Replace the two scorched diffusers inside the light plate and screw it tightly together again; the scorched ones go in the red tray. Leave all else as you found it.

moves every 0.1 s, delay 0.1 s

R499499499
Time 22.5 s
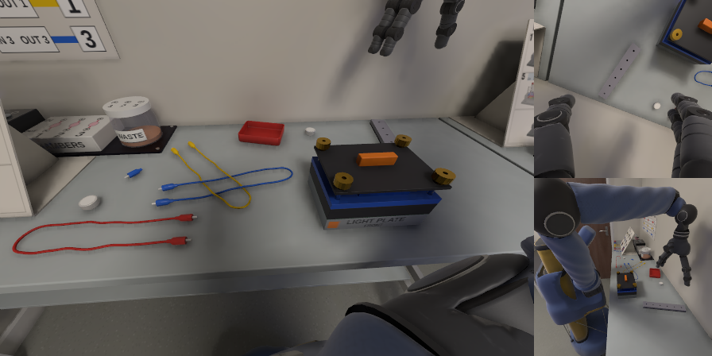C541 R577512375500600500408500460152t500408677i515590678m485590678e626436275

B497501497
B488503488
R500497496 B476505476
B464508465
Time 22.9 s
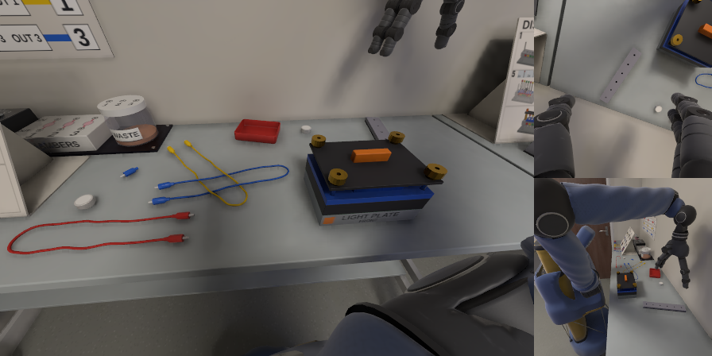C542 R578513374500600499408500460152t500408677i515590678m485590678e626435276

B455512456
B448514449
B443515443
B440516440
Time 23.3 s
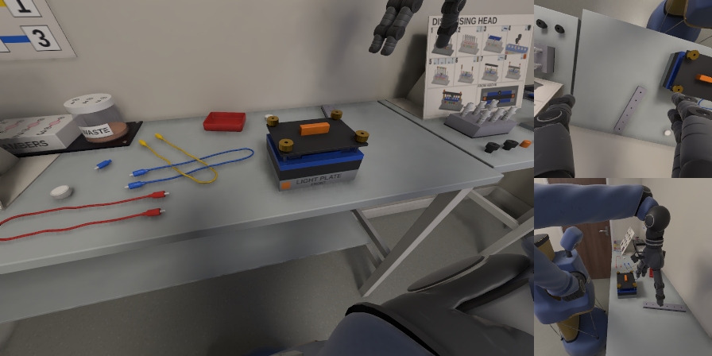C541 R577512374500600500408500460152t500408677i515590678m485590678e625435280

B440516440
B442515443
B447514448
B455512455
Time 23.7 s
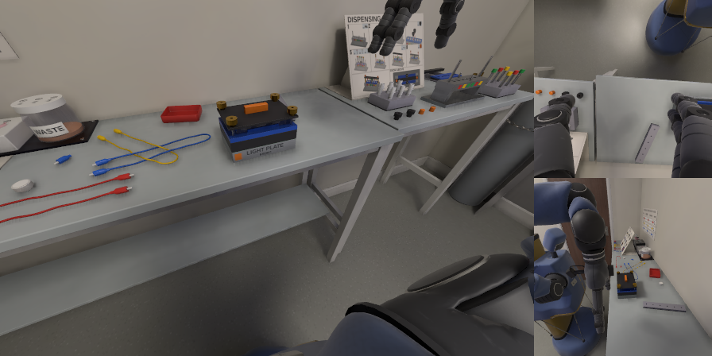C541 R577512375499600500408499460152t500408677i515590678m485590678e624436281

B464509464
B474506475
B487503487
hold
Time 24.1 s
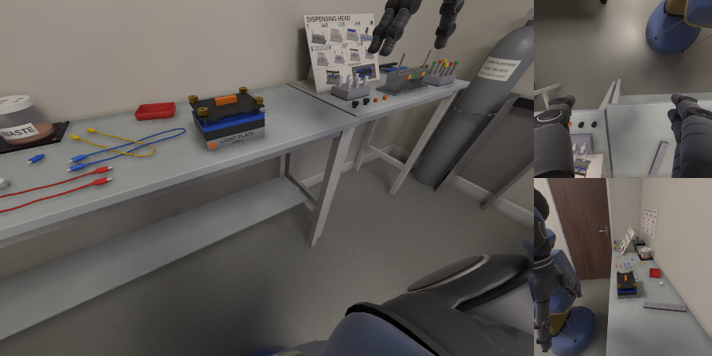C541 R577512375499600500408499460152t500408677i515590678m485590678e626436277

hold
hold
hold
hold
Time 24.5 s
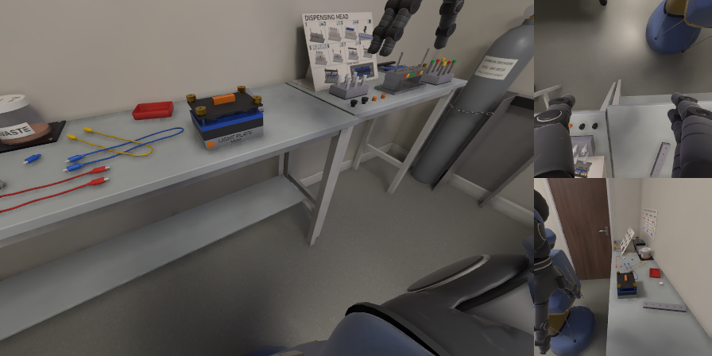C541 R577512375500600500408499460152t500408677i515590678m485590678e626436275

hold
hold
hold
R499496498
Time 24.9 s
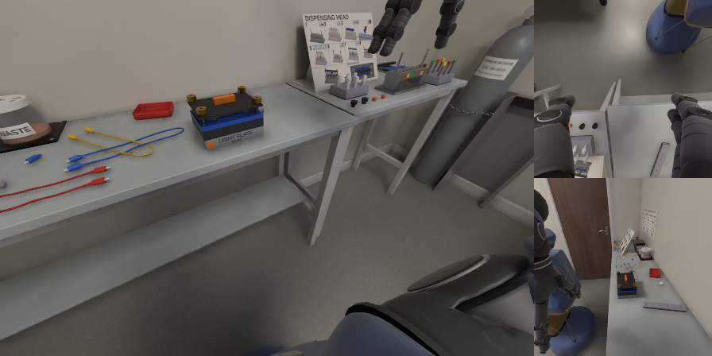C541 R577512375500600500408500460152t500408677i515590678m485590678e626436275

R499492498e502495501
R499488498e503490502
R500484499e504487502
R500481499e503484502
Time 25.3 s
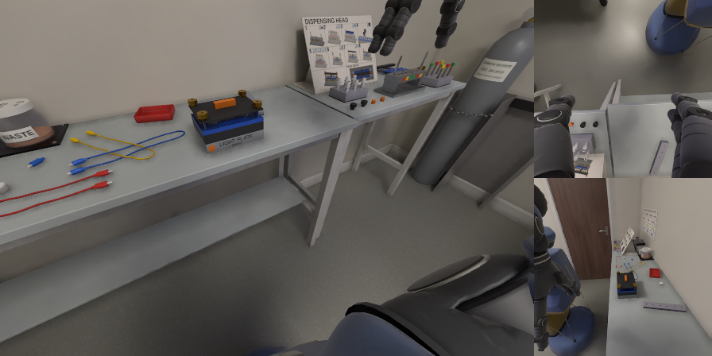C541 R577512375500600500408500460152t500408677i515590678m485590678e626436275

R499478499e501481501
R499474498e499479500
R499474498e499479500
R499476498e500480501
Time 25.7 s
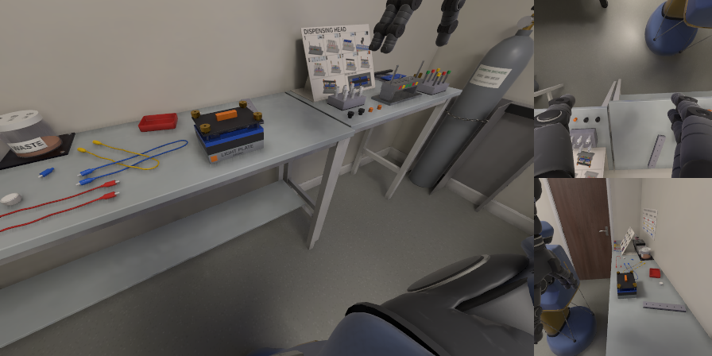C541 R577511375500600500408500460152t500408677i515590678m485590678e626436275

R500478499e501481502
R500479499e502481502
R499479499e502481502
R499478498e502481501
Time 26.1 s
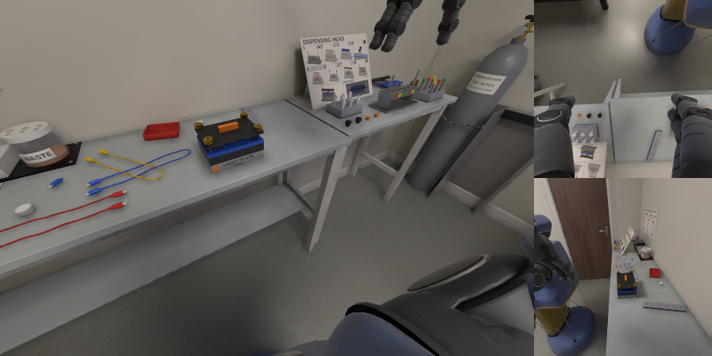C541 R577510375500600500408499460152t500408677i515590678m485590678e625436274

R499479498e503482501
R499478498e502481502
R500479499e502481502
R499478499e502481502
